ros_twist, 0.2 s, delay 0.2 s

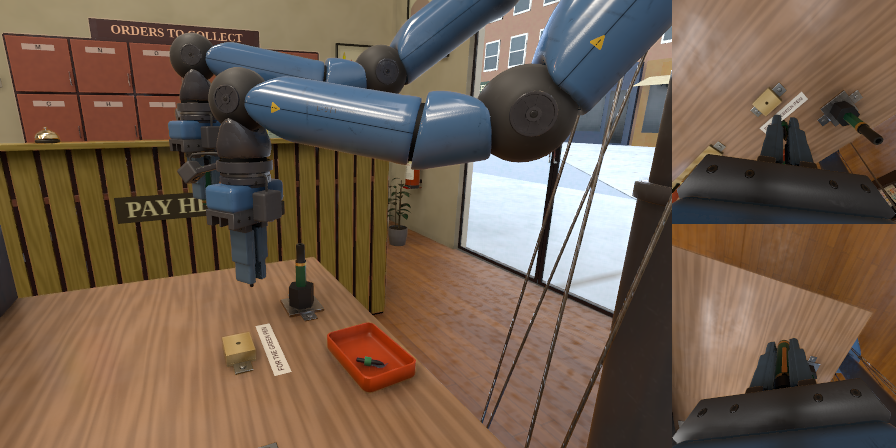R 683 -150 186, 0 0 -100, -71 -71 0, 18. L 581 52 109, 1 0 -100, -59 -81 -1, 10. Base. Camera 501 550 309, -7 -96 -26, -100 8 -1

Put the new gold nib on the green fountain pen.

right_twist: {linear: {x: 0.000, y: 0.000, z: 0.000}, angular: {x: 0.00, y: 0.00, z: 0.00}}
right_gripper: {position: 0.000}
left_twist: {linear: {x: -0.104, y: -0.167, z: 0.063}, angular: {x: 0.00, y: -0.02, z: -0.52}}
left_gripper: {position: 0.000}
cmd_vel: {linear: {x: 0.000, y: 0.000}, angular: {z: 0.00}}
